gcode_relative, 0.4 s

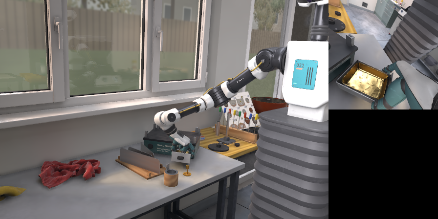R 182 -523 839, -11 -11 -99, -63 78 -2, 82, tips 15 -2 125, 23 96 127, 6 93 125, -10 43 56, -22 42 51. Base. Camera 1185 492 1394, -63 -74 -22, -77 64 4

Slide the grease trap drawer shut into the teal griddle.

G91 G1 X-1.1 Y-10.1 Z-9.4 A0.4 B-0.3 C2.3 S66.8
